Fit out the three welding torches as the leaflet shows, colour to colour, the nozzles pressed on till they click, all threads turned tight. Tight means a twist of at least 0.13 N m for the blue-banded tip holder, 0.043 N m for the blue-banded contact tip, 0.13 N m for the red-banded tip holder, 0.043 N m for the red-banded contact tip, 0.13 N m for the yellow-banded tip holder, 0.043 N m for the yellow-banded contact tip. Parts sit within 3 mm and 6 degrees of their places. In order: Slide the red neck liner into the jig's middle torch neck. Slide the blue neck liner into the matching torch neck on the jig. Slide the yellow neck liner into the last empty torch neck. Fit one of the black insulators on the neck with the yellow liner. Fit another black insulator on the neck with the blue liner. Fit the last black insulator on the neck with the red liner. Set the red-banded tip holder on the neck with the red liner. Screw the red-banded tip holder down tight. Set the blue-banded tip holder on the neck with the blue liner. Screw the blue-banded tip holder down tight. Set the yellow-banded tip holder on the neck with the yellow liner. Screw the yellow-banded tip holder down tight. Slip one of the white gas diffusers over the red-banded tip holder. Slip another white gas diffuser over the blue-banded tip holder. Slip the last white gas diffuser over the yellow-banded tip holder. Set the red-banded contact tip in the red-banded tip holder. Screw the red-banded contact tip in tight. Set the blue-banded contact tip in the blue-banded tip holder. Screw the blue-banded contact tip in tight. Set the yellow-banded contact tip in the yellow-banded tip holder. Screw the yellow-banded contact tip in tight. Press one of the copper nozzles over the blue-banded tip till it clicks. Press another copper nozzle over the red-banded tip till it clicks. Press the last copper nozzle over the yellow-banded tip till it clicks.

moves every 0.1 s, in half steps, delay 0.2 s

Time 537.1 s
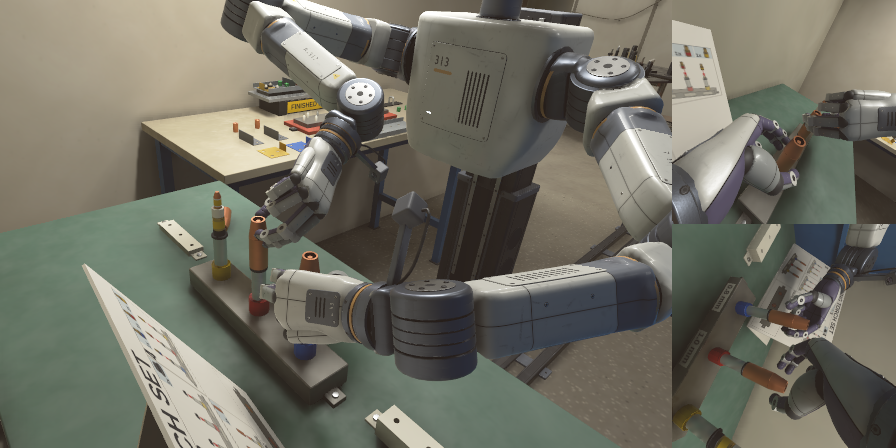C529 R481577390420559490522514403038t515520624i524573625m506573625r490540566l478539560e463516476 L498586367497553585600501502038t515480624i524427625m506427625r490459566l479461560e600561353

R479462546506466478500
R465492569509458472500
R454524591511454470500
R452548601513454470500e475514653
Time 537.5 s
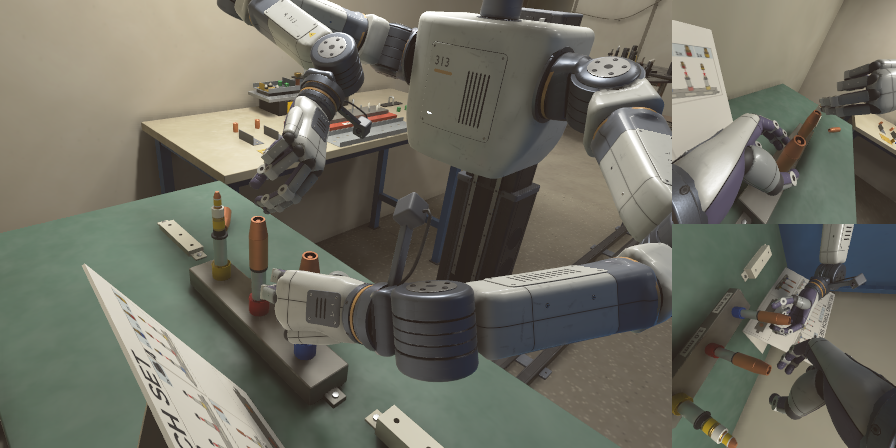C529 R478567396430568478541512409038t515520624i524573625m506573625r490540566l478539560e458509491 L498586367497553585600501503038t515480624i524427625m506427625r490459566l479461560e600561353

R458552593513458474500e492506622
R462546581514462478500e498518596
R462548577516464480500e494562582
R458554583520462480500e493586574
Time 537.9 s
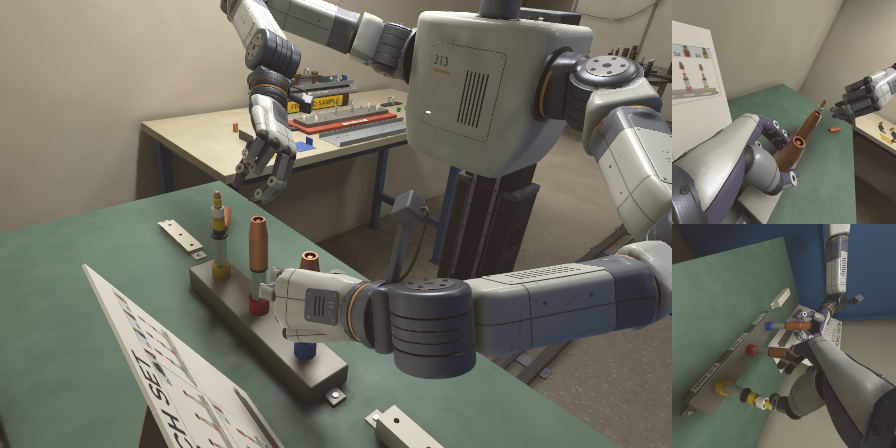C529 R470576415453582466568509427038t515520624i524573625m506573625r490540566l478539560e452511520 L498586367497553585600501502038t515480624i524427625m506427625r490459566l479461560e600561353

R454560593524458478500
R452562599526452479500
R452566603528450479500
R452570607532448483500e500528506
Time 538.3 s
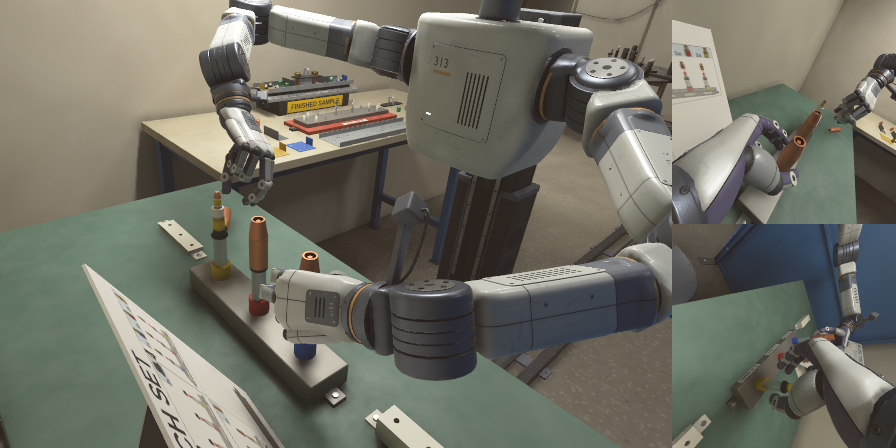C529 R462586432474591468586507450038t515520624i524573625m506573625r490540566l478539560e452525535 L498586367497553585600501503038t515480624i524427625m506427625r490459566l479461560e600561353

R450570607534448485500e496520488
R450568603534448489500e493516474
R456568597534450491500
R464564583530458495500
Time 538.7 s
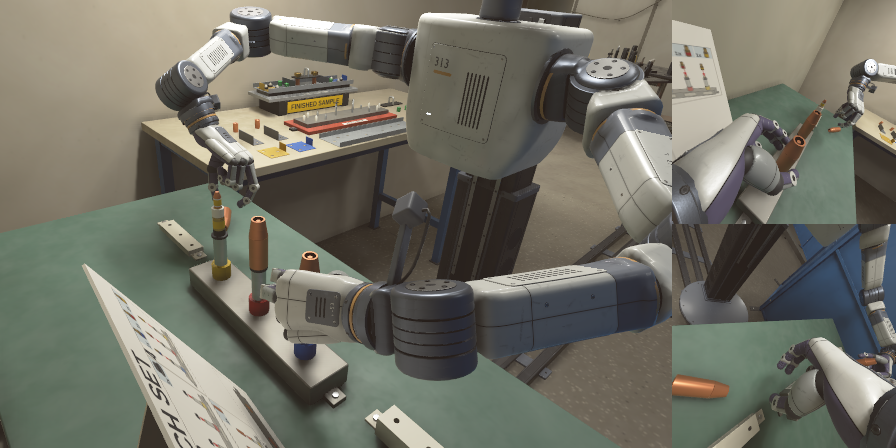C529 R453600453494598481599503484038t515520624i524573625m506573625r490540566l478539560e452532538 L498586367497553585600501502038t515480624i524427625m506427625r490459566l479461560e600561353

R473554563524468498500
R485540540516480500500
R492524520510490502500
R496512508
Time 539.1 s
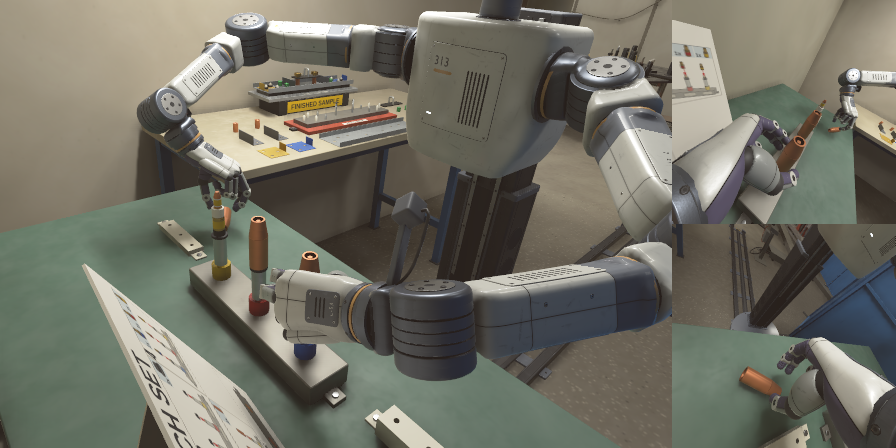C529 R447610468500600496600500509038t515520624i524573625m506573625r490540566l478539560e451536534 L498586367497553585600501502038t515480624i524427625m506427625r490459566l479461560e600561353

hold
hold
hold
hold
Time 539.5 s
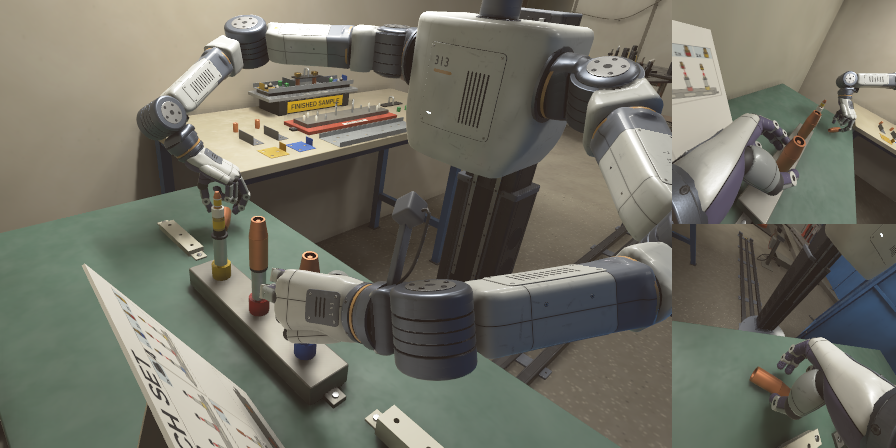C529 R446614471500600500599500514038t515520624i524573625m506573625r490540566l478539560e451537532 L498586367497553585600501502038t515480624i524427625m506427625r490459566l479461560e600561353

R500504498
R502508498
R502516500500498498500
R500522500
R500524500
R500522500e500500494
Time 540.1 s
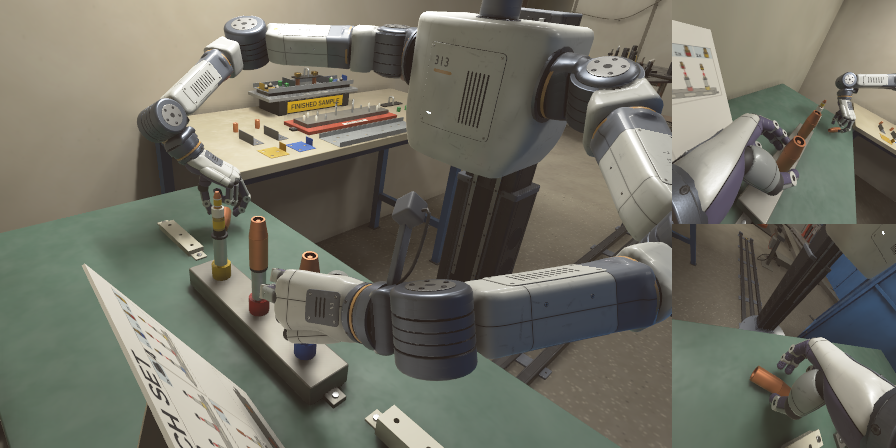C529 R446615471500600501599500514038t515520624i524573625m506573625r490540566l478539560e450538532 L498586367497553585600501502038t515480624i524427625m506427625r490459566l479461560e600561353

R500518500e500502496
R500510500e500504498
R500506500e500500498
Re500496498
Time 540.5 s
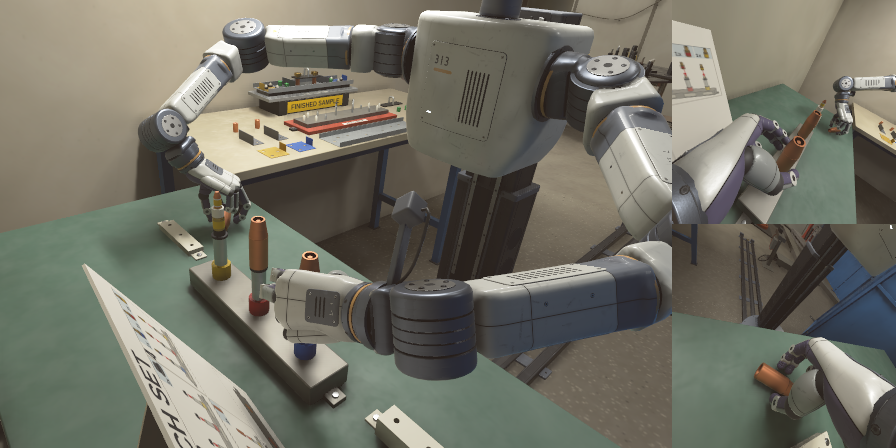C529 R446620471500600500599500515038t515520624i524573625m506573625r490540566l478539560e450539530 L498586367497553585600501502038t515480624i524427625m506427625r490459566l479461560e600561353

hold
hold
Rt500505500i500495500m500495500
hold
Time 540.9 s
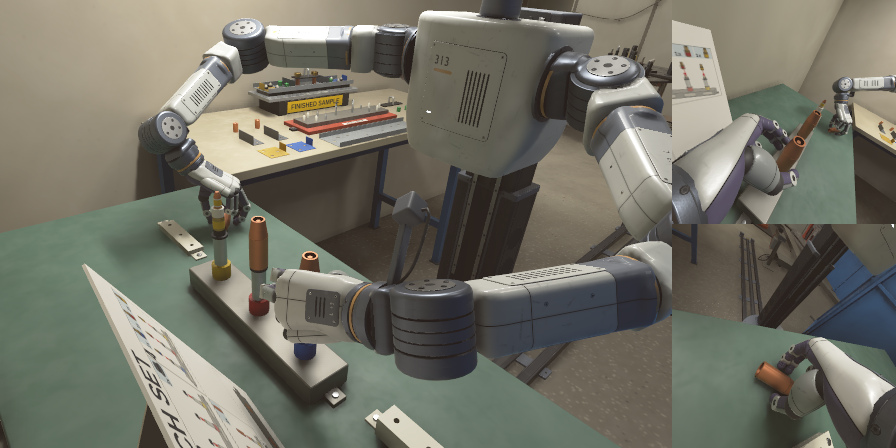C529 R446621471500600500599500515038t515520624i524573625m506573625r490540566l478539560e450539530 L498586367497553585600501502038t515480624i524427625m506427625r490459566l479461560e600561353

Ri500494500
Rt500504500i500494500m500495500
Rt500504500i500494500m500495500
Ri500494500
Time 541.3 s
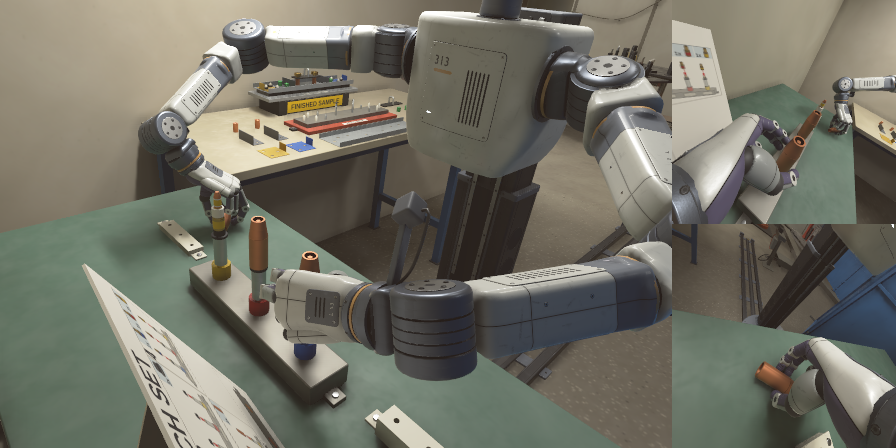C529 R446621471500600500599500515028t515525624i524567626m506568625r490540566l478539560e450539530 L498586367497553585600501502038t515480624i524427625m506427625r490459566l479461560e600561353

Rt500499500i499499500
Rt501515496i498492497m500494497r500500499l501500499
Rt503531489i497485494m499487494r500500497l501500497
Rt505542481i497479492m499482492
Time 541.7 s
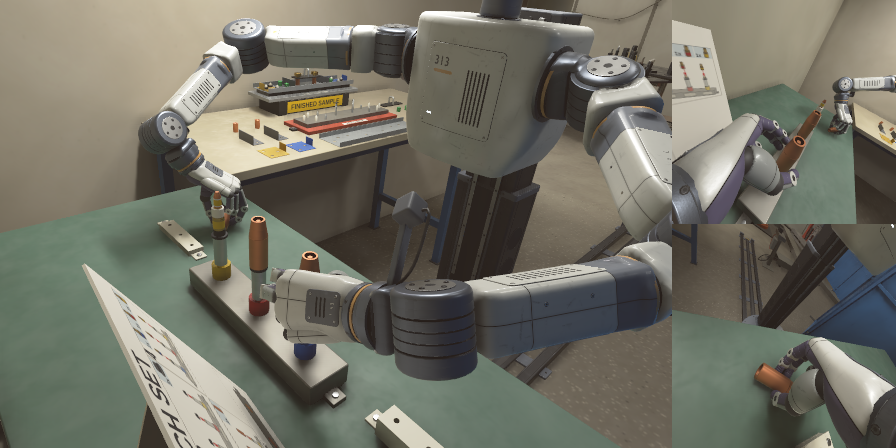C529 R446621471500600500599499515025t515525625i524564626m506565625r490540566l478539560e450539530 L498586367497553585600501502038t515480624i524427625m506427625r490459566l479461560e600561353

Rm499483492r500500497
Ri497479492m500482492r500500497l500500498
Rl500500498
Rr500500497l500500498
